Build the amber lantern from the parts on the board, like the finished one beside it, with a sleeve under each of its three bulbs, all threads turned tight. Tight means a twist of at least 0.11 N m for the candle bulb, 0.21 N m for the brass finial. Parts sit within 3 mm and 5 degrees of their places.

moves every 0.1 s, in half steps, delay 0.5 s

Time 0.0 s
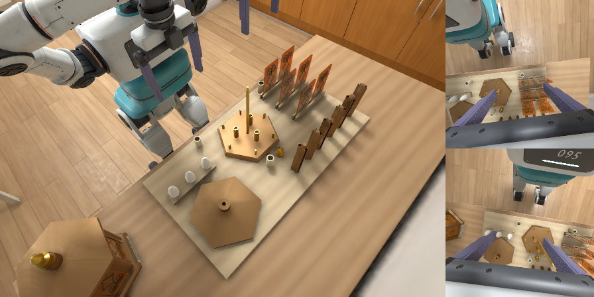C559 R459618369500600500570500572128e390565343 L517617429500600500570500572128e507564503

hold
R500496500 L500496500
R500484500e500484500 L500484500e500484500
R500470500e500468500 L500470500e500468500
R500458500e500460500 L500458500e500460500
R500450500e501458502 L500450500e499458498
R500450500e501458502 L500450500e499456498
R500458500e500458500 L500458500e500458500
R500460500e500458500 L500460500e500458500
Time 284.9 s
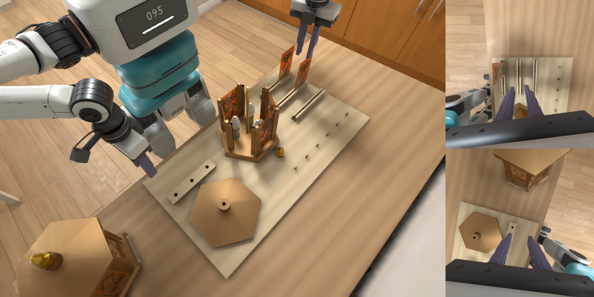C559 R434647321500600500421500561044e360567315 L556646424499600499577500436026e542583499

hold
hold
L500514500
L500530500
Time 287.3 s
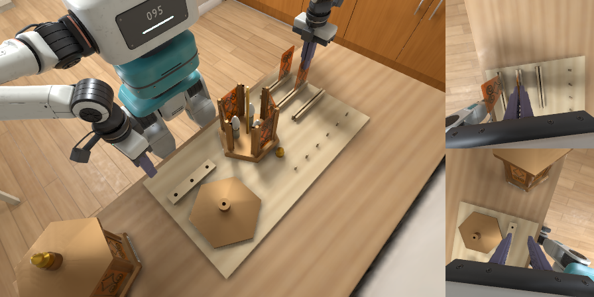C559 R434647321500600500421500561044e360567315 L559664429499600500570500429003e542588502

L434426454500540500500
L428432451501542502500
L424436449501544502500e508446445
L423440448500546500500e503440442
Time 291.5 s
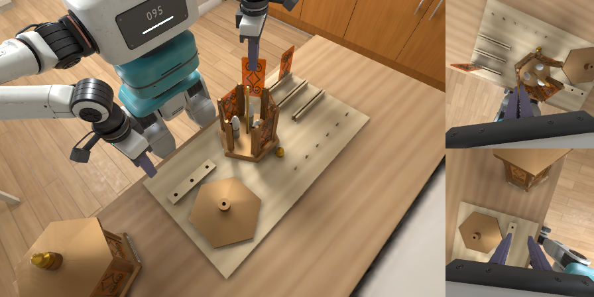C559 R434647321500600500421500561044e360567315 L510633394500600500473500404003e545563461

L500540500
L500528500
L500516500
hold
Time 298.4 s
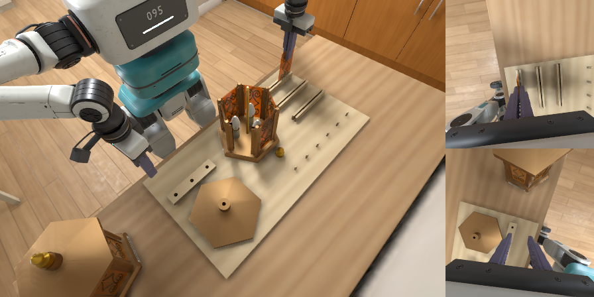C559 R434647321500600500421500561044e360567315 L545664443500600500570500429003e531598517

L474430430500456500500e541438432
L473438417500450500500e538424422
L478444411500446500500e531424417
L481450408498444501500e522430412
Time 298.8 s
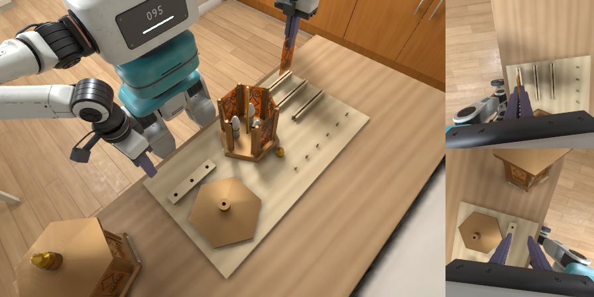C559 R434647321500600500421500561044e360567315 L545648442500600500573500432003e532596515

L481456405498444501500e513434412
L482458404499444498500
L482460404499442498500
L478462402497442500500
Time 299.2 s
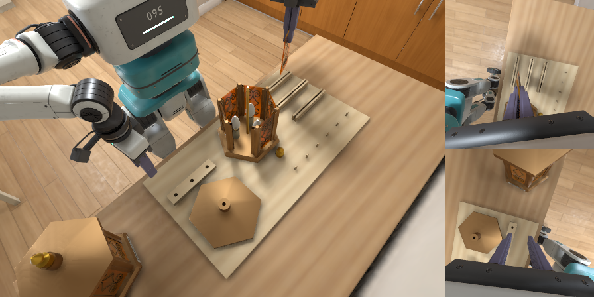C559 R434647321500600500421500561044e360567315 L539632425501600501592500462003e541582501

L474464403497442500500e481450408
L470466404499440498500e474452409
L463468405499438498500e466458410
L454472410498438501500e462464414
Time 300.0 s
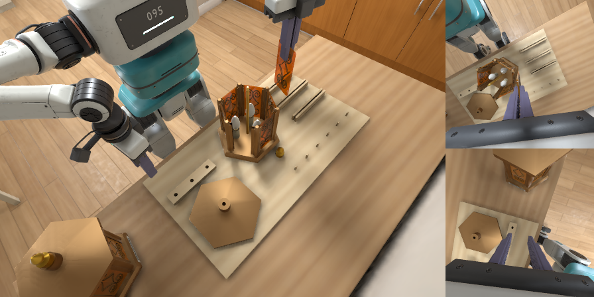C559 R434647321500600500421500561044e360567315 L530615382500600501588499548003e541556458

L420516461497454500500
L435526474497466500500
L463530488498482501500
L486526496
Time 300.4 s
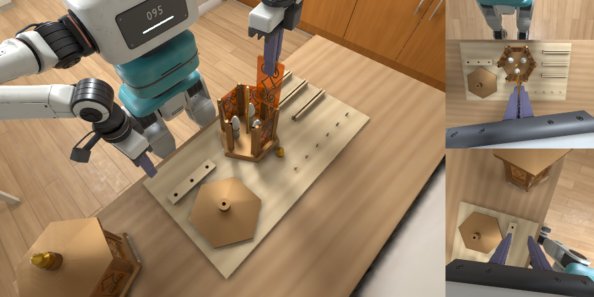C559 R434647321500600500421500561044e360566315 L516610364500600501556499583003e531548439

L498514501501498502500
hold
hold
L500500500
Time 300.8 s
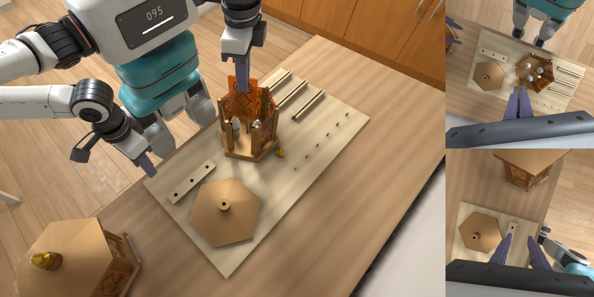C559 R433647321500600500421500561044e360567315 L500614356501600500528500596003e522545428

hold
hold
hold
L500502500
L502506499
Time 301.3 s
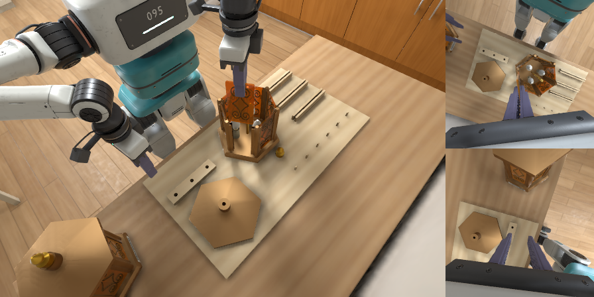C559 R434647321500600500421500561044e360567315 L499617356500600500526500596003e522546427

L502508499499500498500
L500508500
L501508502
L500510500
L500510500
L500510500
L500508500
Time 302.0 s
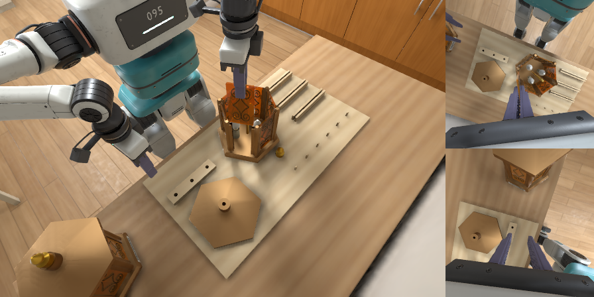C559 R434647321500600500421500561044e360567315 L499618356500600500526500596003e522546427

L500508500
L500510500
L500510500
L500506500
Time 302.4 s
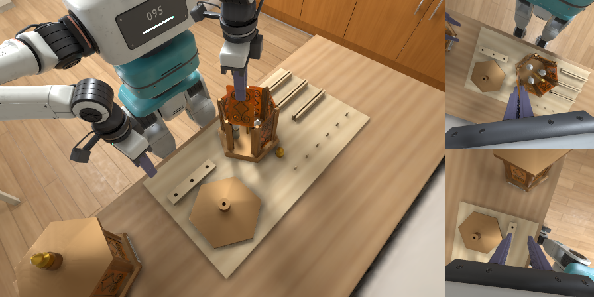C559 R434647321500600500421500561044e360567315 L499620356500600500526500596003e523547427

hold
hold
L498514501e499500498
L498532501e502506496
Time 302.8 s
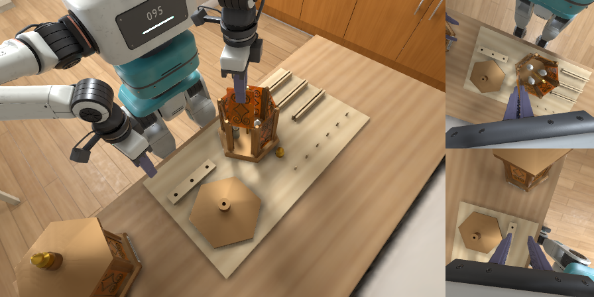C559 R434647321500600500421500561044e360567315 L499623356500600500526500596003e523548426

L500554500e508516491
L500572500e511524485
L500580500e510528484
L500580500e508530482
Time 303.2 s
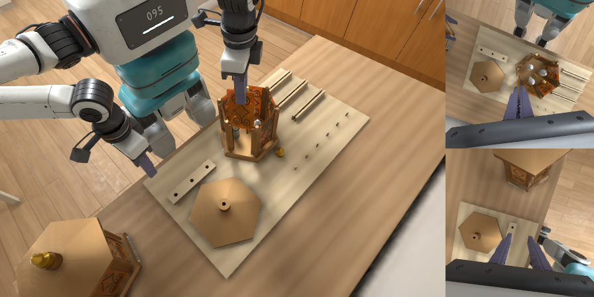C559 R434647321500600500421500561044e360567315 L499624356500600500526500596003e524548426

L500574500e507528481
L500566500e505526482
L500554500e504522486
L500542500e501518489
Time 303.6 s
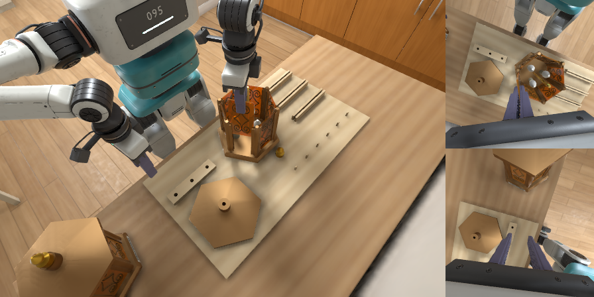C559 R434647321500600500421500561044e360567315 L499635356500600500526500596003e525551424

L500526500e502512493
L500514500e502506496
L500506500e500502497
hold
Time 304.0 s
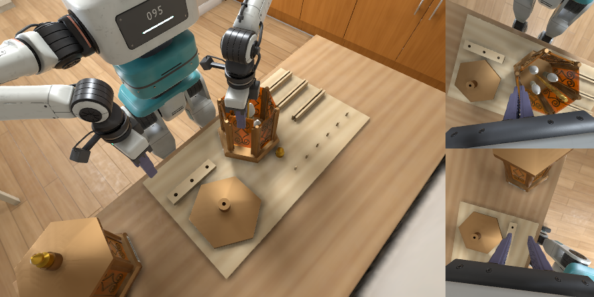C559 R434647321500600500421500561044e360567315 L499652356500600500526500596003e527557420

hold
R500500500500500500510 L500502500500500500523
hold
hold
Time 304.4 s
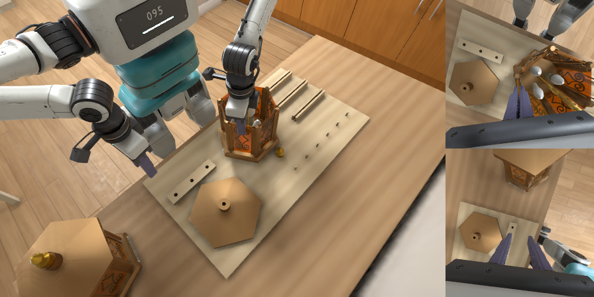C559 R434647321500600500421500561044e360567315 L499659356500600500527500596003e527560418

hold
hold
hold
R506494498500498500500 L501488502
R514486495500494500500 L500470500
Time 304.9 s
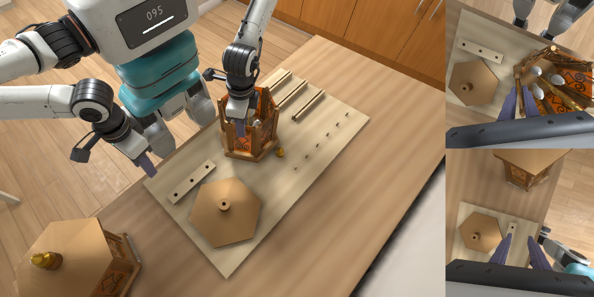C559 R434647321500600500421500561044e360567315 L499659356500600500527500596026e527561418

R538488488500484500500 L504454502
R567502479500470500500 L510442505
R587520472500462500500 L530444516e510474536
R593534469500460500500 L559456534e525480556
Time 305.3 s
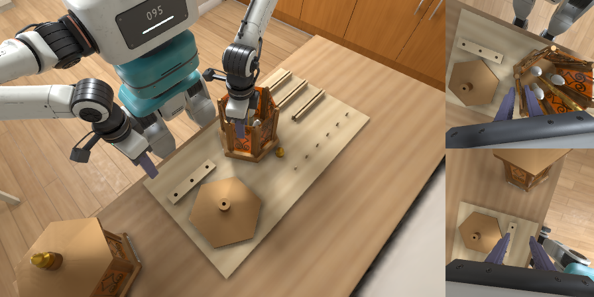C559 R434646321500600500421500561054e360567315 L499659356500600500526500596026e527561418

R593542472499460498500 L576468551e536490569
R590546472499460498500 L581478559e540496576
R588550471499460498500 L582484567e538500581
R586556470499462498500 L577488570e533504583
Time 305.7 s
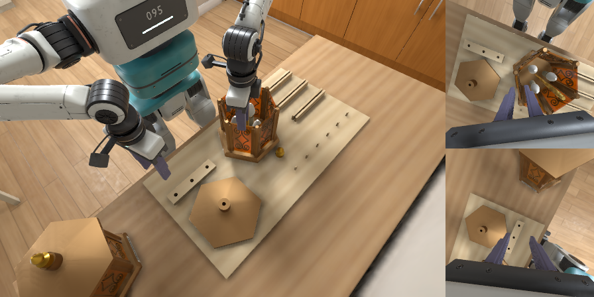C559 R445646317499600500412499547054e369564314 L501648357500600500527500596026e527557422

R578562474500466497500 L576492575e528510584
R568564478500470497500 L574494576e531524587
R551556482497478497500 L573498577e531538587
R529542488497488497500 L571500579e524540585
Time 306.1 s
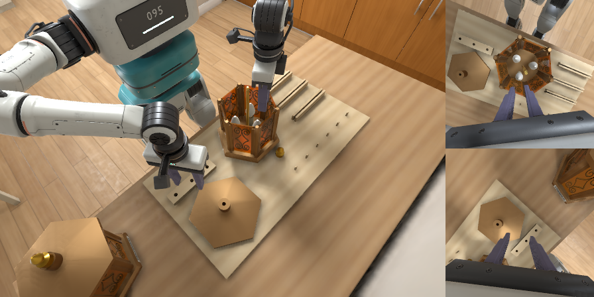C559 R465655311499600500402499518054e390568311 L517641369500600499527501596026e534554437

R510526494 L568504578e519548582
R503510497499498498500 L570508577
L570514574
L566520567
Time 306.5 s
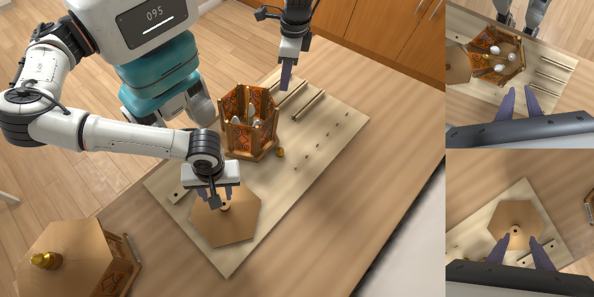C559 R481669306499600501400499493054e409578312 L534640385500600499527501596026e542557457

L550526552e501538544
L530526532e503530524
L515518511
L504508502
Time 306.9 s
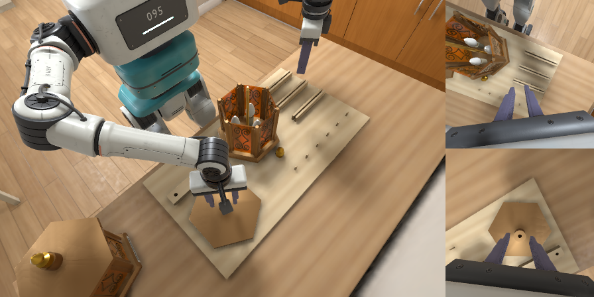C559 R484673305500600500401500489054e413582313 L550641403500600499527501596026e546567476

L500502500
hold
hold
R498520501
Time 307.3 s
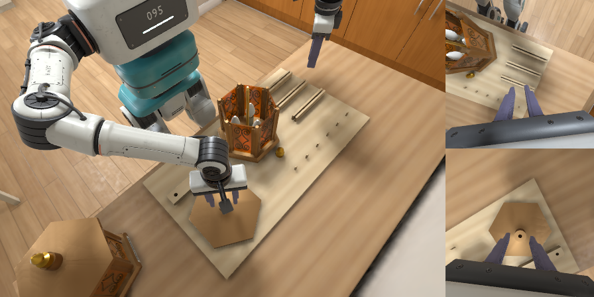C559 R484673305500600500401500489054e413582313 L559646413500600500527500596026e546576487

R497538500
R499542498
R502534499
R500520500
hold
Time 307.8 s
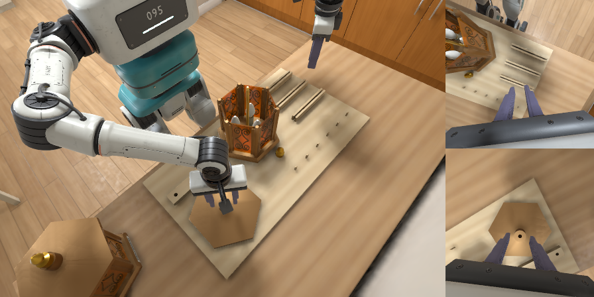C559 R484673305500600500401500489054e413582313 L560647413500600500527500596026e546576487

hold
R500500500500500500460
R500500500500500500460
R501500502500500500460
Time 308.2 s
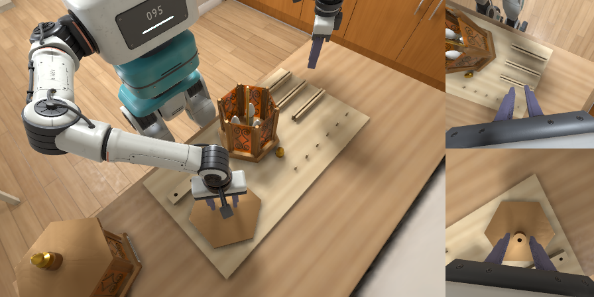C559 R483682305500600500401500489054e414586313 L559647413500600500527500596026e546576487

hold
R500498500500500500460
R500500500500500500465
R500496500
R500484500
R500464500
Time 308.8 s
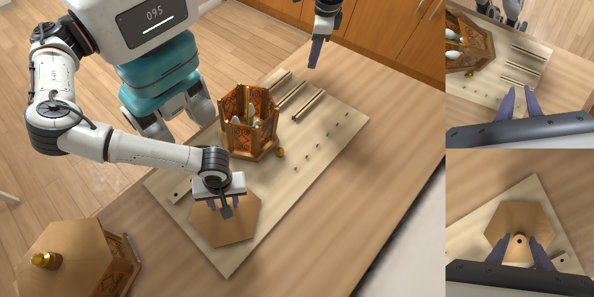C559 R483682305500600500401500489052e414587313 L559647413500600500526500596026e546576487

R503434500
R503408503
R507398508500498500500
R510400515500496500500
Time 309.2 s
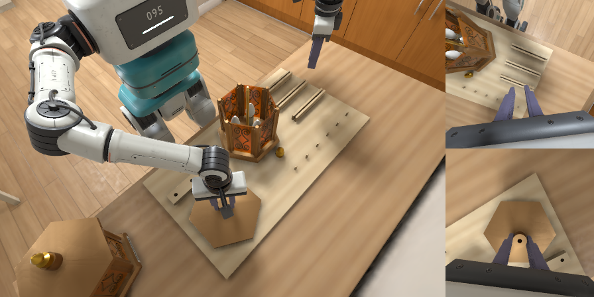C559 R483682305500600500401500489035e414587313 L559647413500600500526500596026e546576487

R518404524500494500500
R525408531500492500500
R530412537500490500500e520456525
R531416545500490500500
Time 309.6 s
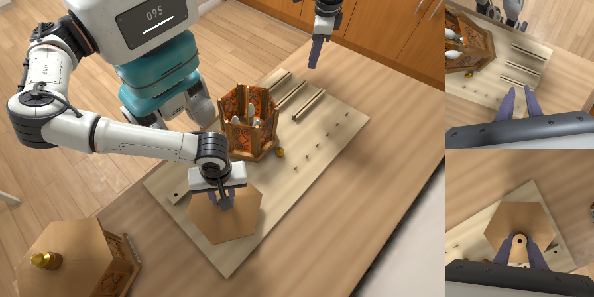C559 R484667306500600500401500489035e412580313 L559647413500600500526500596026e546576487

R532420552499488498500
R533424556499486498500
R533430562500486500500
R532434567500486500500
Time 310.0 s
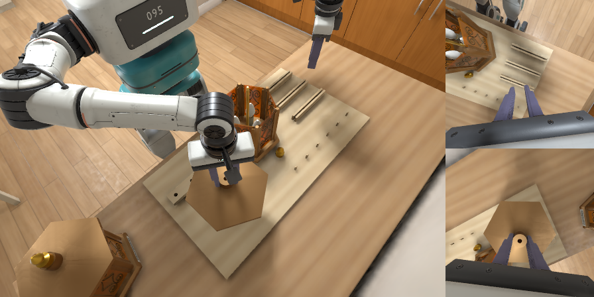C559 R488646312499600500401499484035e413571316 L559647413500600500526500596026e546576487

R531438572500484500500
R529444576502482499500
R524450580502482499500
R520454584500482500500
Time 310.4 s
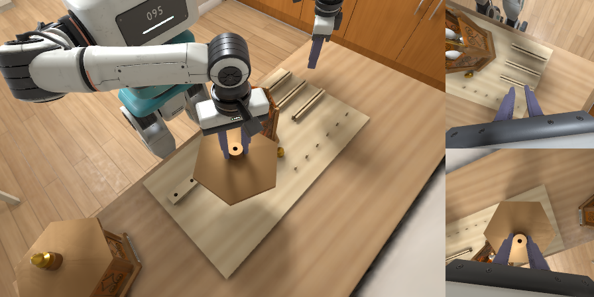C559 R495629323500600500403500474035e419562323 L559647413500600500526500596026e546576487

R517460589499482498500
R514468592500482500500
R508480594500480500500
R504492592502480499500
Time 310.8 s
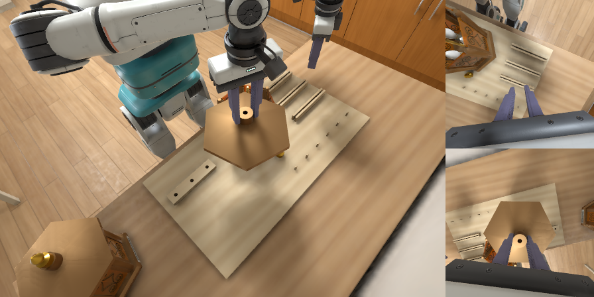C559 R502617340500600500408500462035e427557331 L559647413500600500526500596026e546576487

R499512575502486499500
R496528554500490500500
R498532528
R499524508
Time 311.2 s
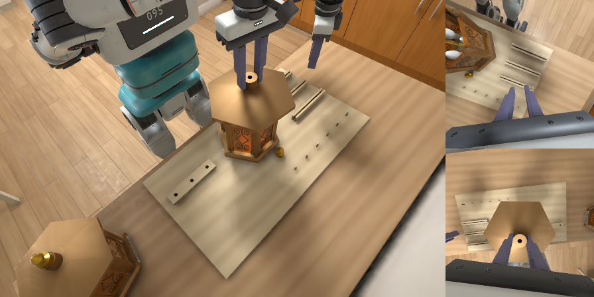C559 R505609360499600500414499449035e433553340 L559647413500600500526500596026e546576487

R498512501
hold
hold
hold
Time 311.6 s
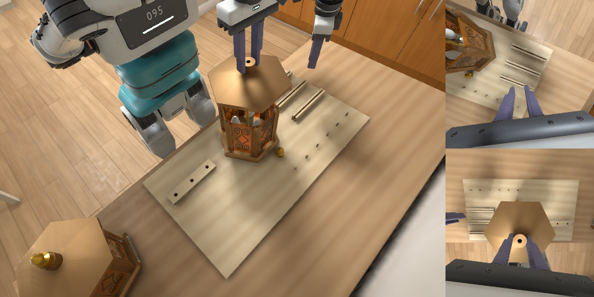C559 R505613375500600500420500440035e436552345 L559647413500600500527500596026e546576487

hold
R500498500
R500502500
R500506500
R500508500
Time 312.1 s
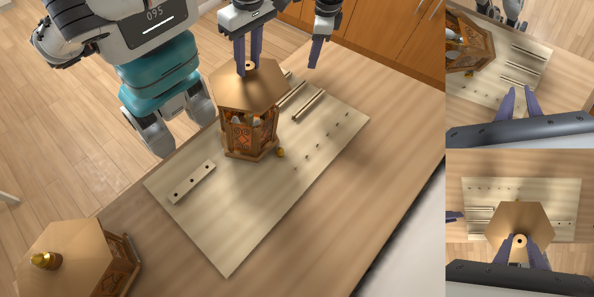C559 R504616375500600500420500440035e436553344 L559647413500600500526500596026e546576487

R499508498e498498501
R499508498e498498501
R500506500e502502499
R500506500e502502499
R498506501e502502499
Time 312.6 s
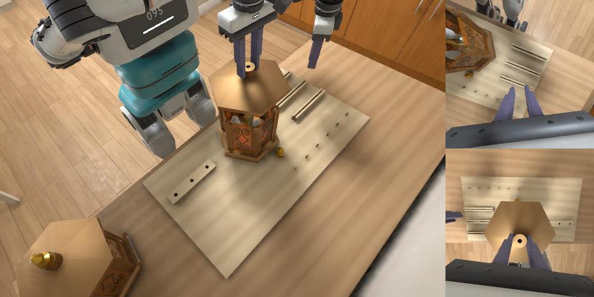C559 R505618375500600500420500440035e436553344 L559647413500600500526500596026e546576487

R498506501e502502499
R500504500e502502499
R500500500
hold
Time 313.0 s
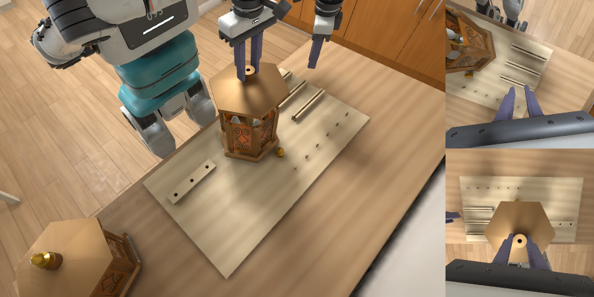C559 R505620375500600500420500440035e436554344 L559647413500600500526500596026e546576487

hold
R498512501500498500500
R500528500
R500546500
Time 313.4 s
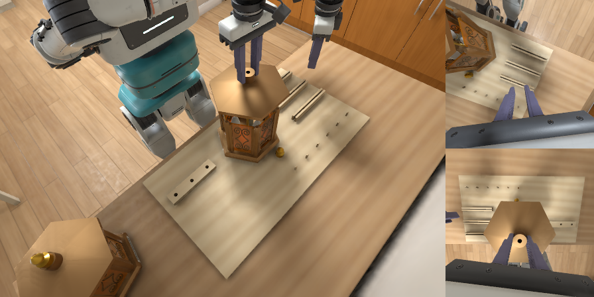C559 R505622375500600500420500440035e437554343 L559647413500600500526500596026e546576487

R498556501
R500552500
R500540500
R498524501
R498514501
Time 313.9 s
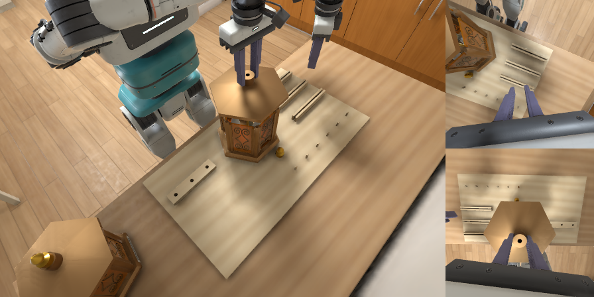C559 R505625375500600500420500440035e437556342 L559647413500600500527500596026e546576487

R500504500
hold
hold
R500498500
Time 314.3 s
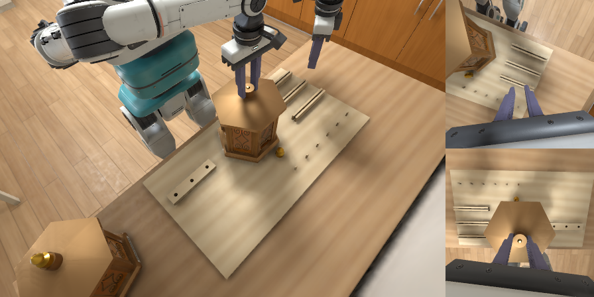C559 R505637375500600500420500440035e439560341 L559647413500600500527500596026e546576487

hold
hold
hold
R500496500 L500500500
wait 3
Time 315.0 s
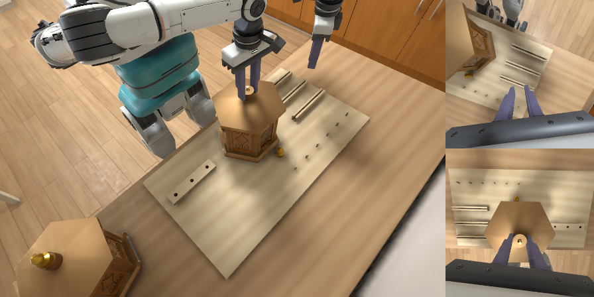C559 R505639375500600500420500440035e439561340 L560647413500600500526500596026e546576487

R500500500500500500519
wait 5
R500498500
R500486500
R500470500
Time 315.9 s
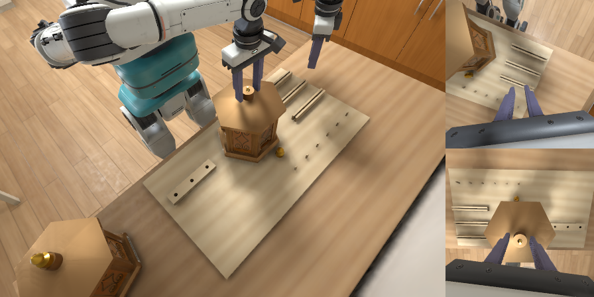C559 R505639375500600500420500440054e439561340 L559647413500600500526500596026e546576487

R499450498
R500440500
R500450500
R498470501
R500486500
hold
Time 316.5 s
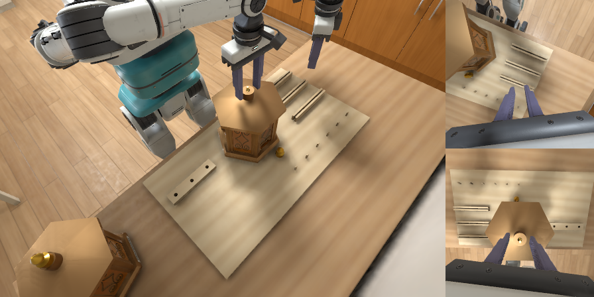C559 R505635375500600500420500440054e438560341 L559647413500600500526500596026e546576487

hold
hold
B500500495
B500500485
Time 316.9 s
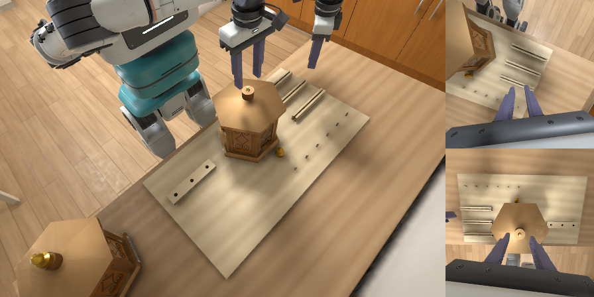C559 R504625375500600500420500440054e437556342 L559647413500600500526500596026e546576487

B500500478
B500500482
hold
hold
hold
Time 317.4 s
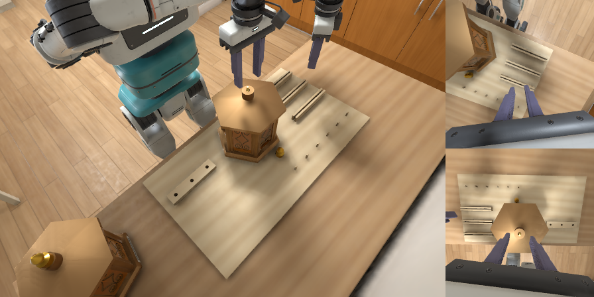C559 R504624375500600500420500440054e436556342 L559647412500600500527500596026e546576486

hold
hold
R492490494 L500504484500516500520
R483482486 L498510467499536498500
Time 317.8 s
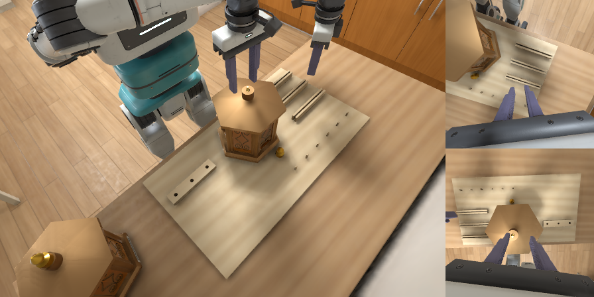C559 R501624370500600500417500444054e432556342 L558647405500600500532500595026e549576480

R458486467 L492516451499562496500
R438498450 L488520444496586495500
R427510441 L484524442493598495500e504496462
R425520441 L484524445493600495500
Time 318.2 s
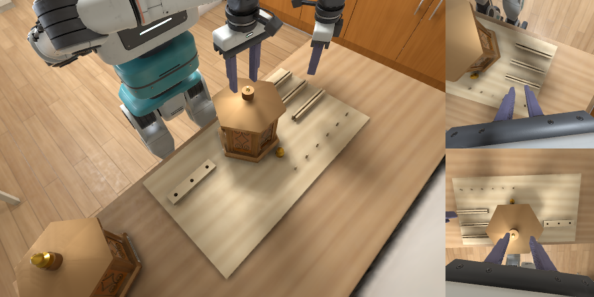C559 R501625371500600500417500444054e432556342 L558647406500600500531500595026e548576480

R424528444 L484524448495600497500
R426532443 L482526449493600498500
R429536443 L481526450493600501500e504514468
R427538444 L478526453493600501500e502514463
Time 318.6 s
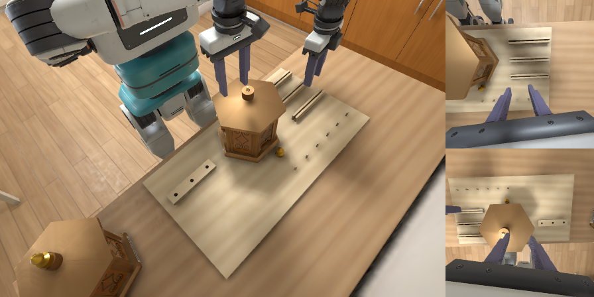C559 R493622364500600500417500444054e423554335 L557650396502600498570500571046e550576472

R429542446 L478526453493600504500e502518456
R433546447 L478526453494598505500e499520450
R441550453 L476526454494600505500e497522444
R450550461 L476528457495600504500e493522437
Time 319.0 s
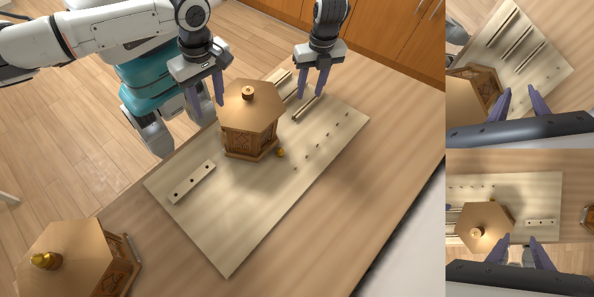C559 R476628351501600500417501444054e406556323 L553656384500600492600500502046e551577463

R469540477 L477530459495600504500
R485528489 L476530460497600505500
R496516495 L476530460498600507500
L474532459500598506500e465526411
